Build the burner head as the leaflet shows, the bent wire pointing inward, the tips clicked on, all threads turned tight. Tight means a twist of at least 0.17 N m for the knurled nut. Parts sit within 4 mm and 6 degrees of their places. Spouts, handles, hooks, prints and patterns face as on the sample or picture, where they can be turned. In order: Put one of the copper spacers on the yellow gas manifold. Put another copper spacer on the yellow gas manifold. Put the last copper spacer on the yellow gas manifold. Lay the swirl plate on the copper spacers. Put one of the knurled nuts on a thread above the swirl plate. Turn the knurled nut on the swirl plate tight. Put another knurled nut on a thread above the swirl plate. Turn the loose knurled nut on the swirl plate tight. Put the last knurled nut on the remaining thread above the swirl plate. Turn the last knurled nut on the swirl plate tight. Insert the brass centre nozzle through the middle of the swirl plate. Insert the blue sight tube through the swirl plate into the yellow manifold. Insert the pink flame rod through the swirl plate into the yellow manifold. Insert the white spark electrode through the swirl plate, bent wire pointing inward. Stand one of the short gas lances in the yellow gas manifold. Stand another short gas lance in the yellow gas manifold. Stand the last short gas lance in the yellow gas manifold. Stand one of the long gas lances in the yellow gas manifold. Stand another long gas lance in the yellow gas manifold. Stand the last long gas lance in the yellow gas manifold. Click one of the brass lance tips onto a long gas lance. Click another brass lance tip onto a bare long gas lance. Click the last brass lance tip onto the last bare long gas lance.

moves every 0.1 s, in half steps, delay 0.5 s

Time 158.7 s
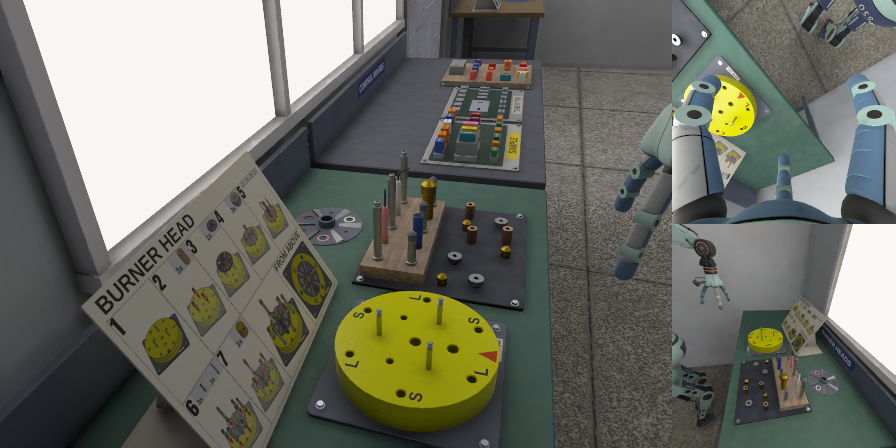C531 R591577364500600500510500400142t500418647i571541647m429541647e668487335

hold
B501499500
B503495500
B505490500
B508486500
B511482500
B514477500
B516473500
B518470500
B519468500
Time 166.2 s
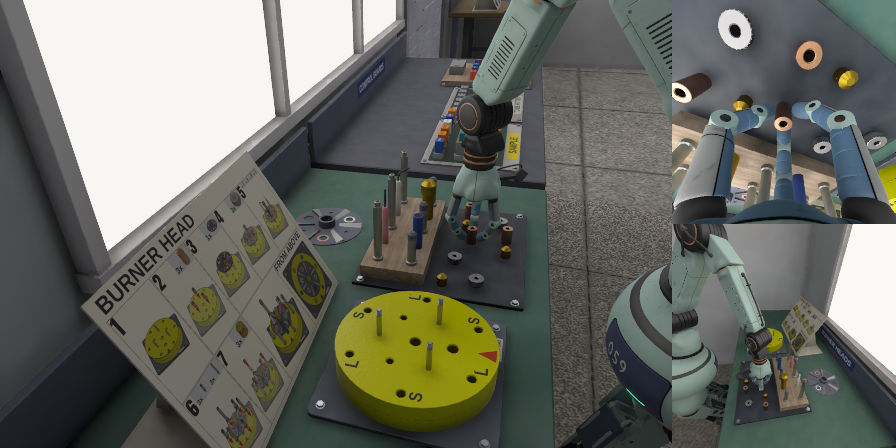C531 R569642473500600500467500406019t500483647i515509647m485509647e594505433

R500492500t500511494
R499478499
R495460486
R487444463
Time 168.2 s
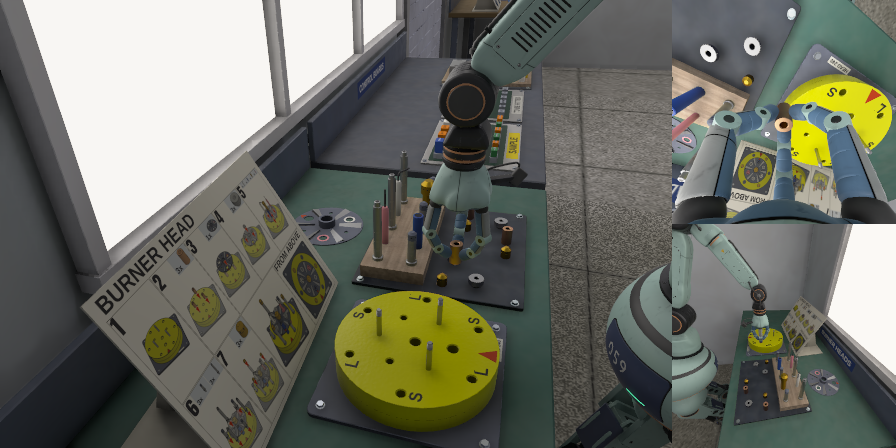C531 R547615416500600501467501406015t500485646i513507646m487508646e607491398

R467498415
R470510421m513491492
R476518440
R486524464
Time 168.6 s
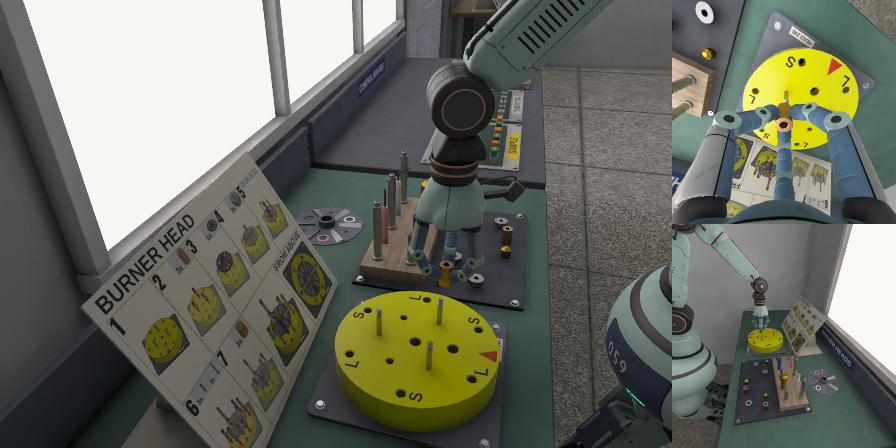C531 R539611395500600501467501406015t500485646i513507646m487508646e606491394

R495520486
R499510496
R500502500499500501500
hold
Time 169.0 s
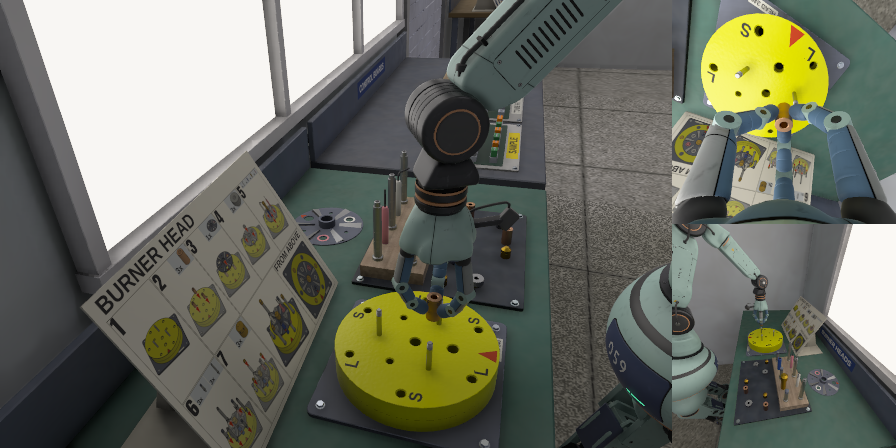C531 R532613378501600501467501406015t500485646i513507646m487508646e599494390

hold
R501504501
R503510500
R503514500
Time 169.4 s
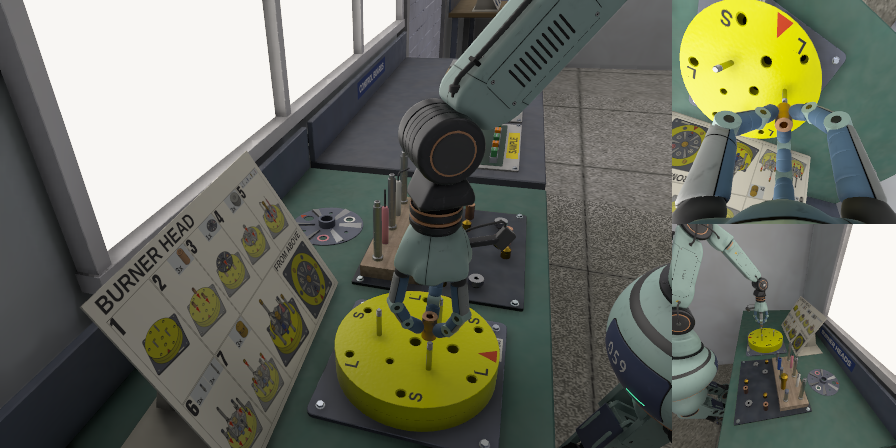C531 R532615376500600500467500406015t500485646i513507646m487508646e597495389

R500518500
R500522500
R500526500
R500530500
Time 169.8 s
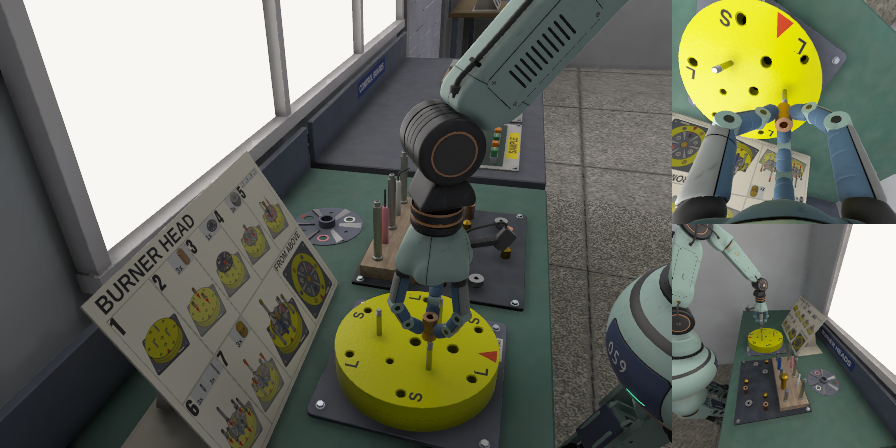C531 R532616377500600500467500406015t500485646i513507646m487508646e597495389

R500530500
R500530500
R500530500
R500526500
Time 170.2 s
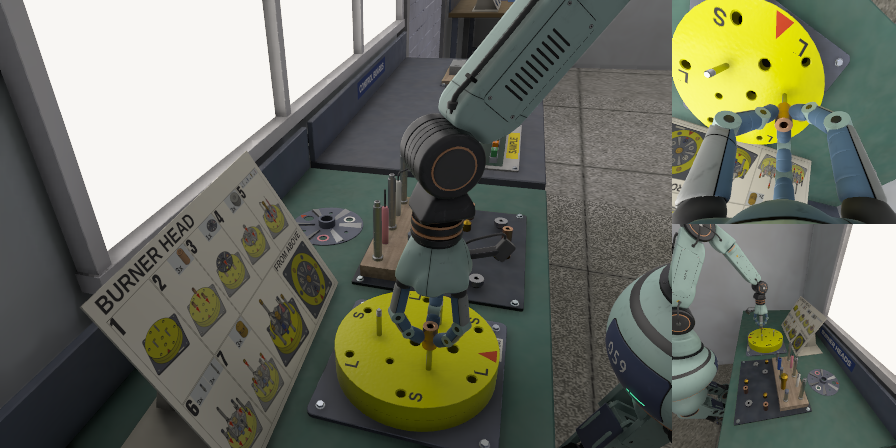C531 R532622377500600500467500406015t500485646i513507646m487508646e594497389

R500520500
hold
hold
hold
